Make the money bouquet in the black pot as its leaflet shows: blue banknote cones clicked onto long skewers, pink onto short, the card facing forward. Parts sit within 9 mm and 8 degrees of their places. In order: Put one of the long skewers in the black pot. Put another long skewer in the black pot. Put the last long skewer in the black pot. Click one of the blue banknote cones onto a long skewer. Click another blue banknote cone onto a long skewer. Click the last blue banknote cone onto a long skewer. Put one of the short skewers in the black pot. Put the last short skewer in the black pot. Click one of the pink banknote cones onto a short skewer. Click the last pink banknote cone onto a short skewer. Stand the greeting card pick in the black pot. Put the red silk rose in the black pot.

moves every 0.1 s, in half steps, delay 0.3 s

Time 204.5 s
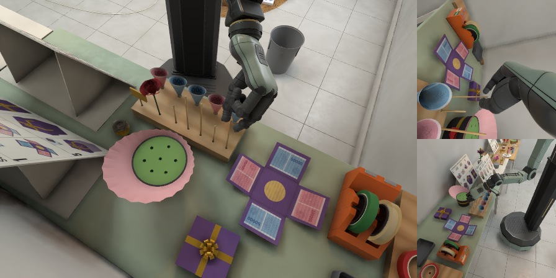C563 R519610318457576451562485423004t519539649i521573650m508552589r487548579e493578448

R501492509500486500500
R500488511501480498500
R499484513501476498500
R500482515500470500500
R499482517500468500500
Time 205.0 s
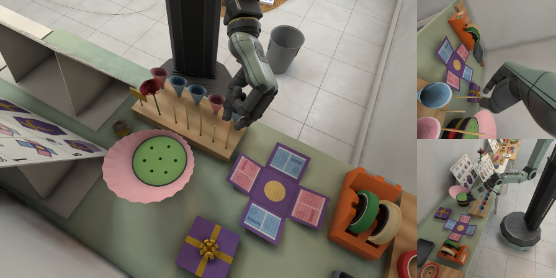C563 R520609319460576449566485426004t519539649i521572650m508552590r487548579e492578449

R499482517500468500500
R500482515500468500500
R501482513501472498500
R499484513501474498500
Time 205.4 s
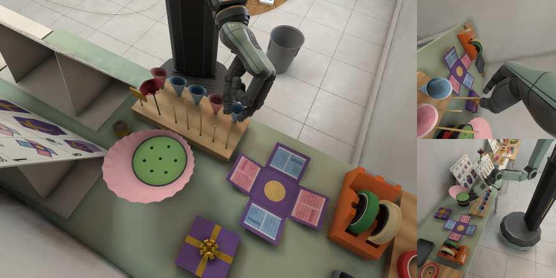C563 R520606322472576441580485442004t519539649i521572650m508552590r487548579e489579452

R501488509500480500500
R500494506500486500500
R500498504
hold
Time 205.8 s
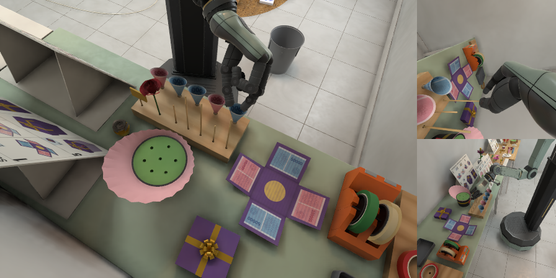C563 R521601325486576436591485461004t519539649i521572650m508552590r487548579e487579453

R500500500
hold
hold
R500504496502508501500
R501508492502518501500
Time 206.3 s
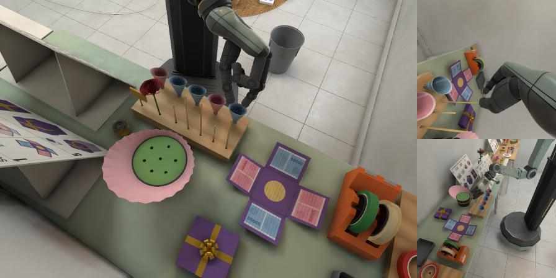C563 R521601326490576435593484467004t519539649i521572650m508552590r487548579e487579452

R502512490500526500500
R503514488500532500500
R503512488500534500500
R503512488499534502500
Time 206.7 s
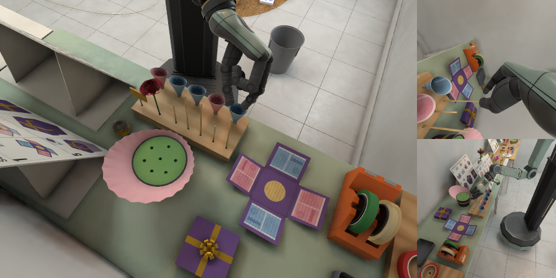C563 R521602325484576437590485459004t519539649i521572650m508552590r487548579e487579452

R503512488499532502500
R503512488500528500500
R499514487500524500500
R495516487499518502500
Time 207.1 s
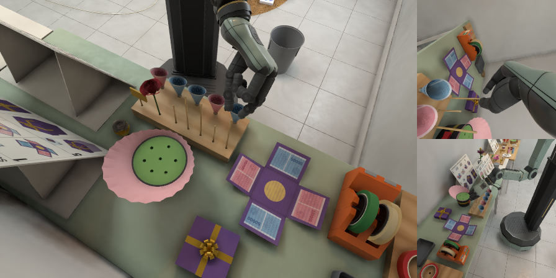C563 R521605322468576444576486437004t519539649i521572650m508552590r487548579e489579452

R492518488499514502500
R492516488500512500500
R494510493
hold
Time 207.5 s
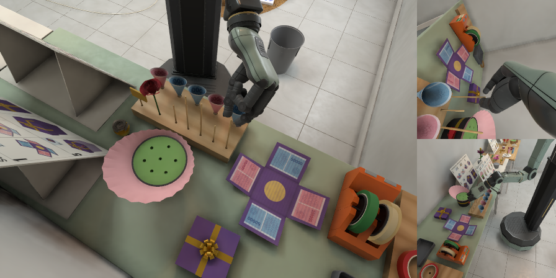C563 R520608320459576450565486425004t519539649i521572650m508552590r487548579e492578449

hold
hold
Rt500503500i500496500
Rt500504500i501495500
Rt500504500i501494500
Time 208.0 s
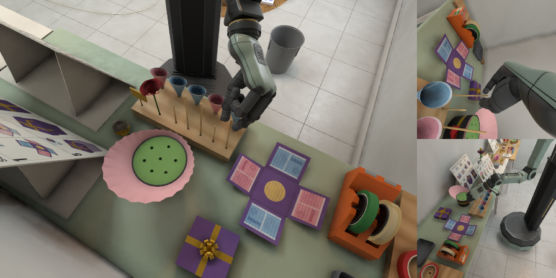C563 R519610318457576452562486423004t519539649i521572650m508552590r487548579e493578448

Rt500504500i501494500
Rt500504500i500494500
Rt500504500
Rt500505500i500498500
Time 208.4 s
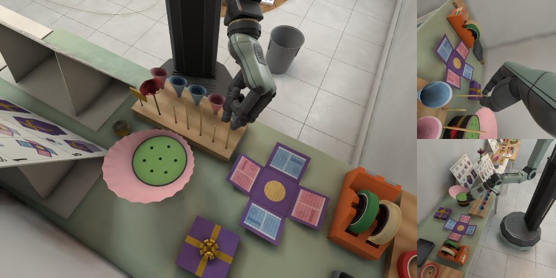C563 R519610318457576452562486423000t519543649i522567651m508552590r487548579e493578448

Rt501503499i501496499m500500499
Rt501503498i501494498m500500497r500500497
Rt501505499i501493498m500500496r500500496
Rm500500496
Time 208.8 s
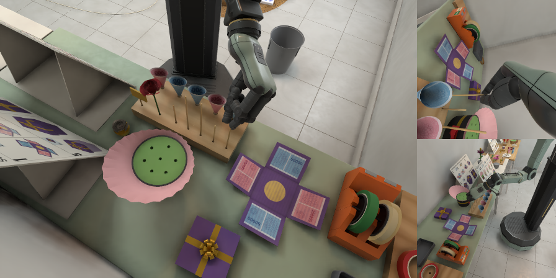C563 R519610318457576452562486423000t519547649i522564651m508552590r487548579e493578448

Rt500503499i500498499m500500499r501500500
Rt500500499i500501500m500500503r500500503
Rt501499499i500502500m500500503
Rt501499500
